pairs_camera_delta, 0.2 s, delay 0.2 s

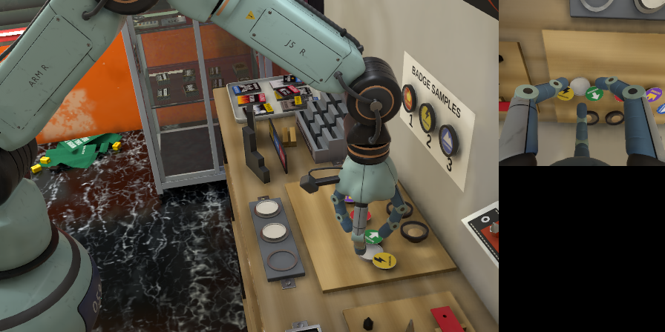R 184 108 870, 8 84 54, 34 -53 77, 48, tips 0 -32 147, 28 16 147, -28 16 146. Base. Camera 629, -9 -84 -54

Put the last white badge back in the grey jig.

position x=+6 y=+6 z=+2 rotation rx=-0.1 ry=+1.1 rz=+0.2 grip=-1 thumb thumb_x=+0 thumb_y=+0 thumb_z=+0 index index_x=+0 index_y=+0 index_z=+0 middle middle_x=+0 middle_y=+0 middle_z=+0 | base forward=+0 left=+0 turn_left=+0.0
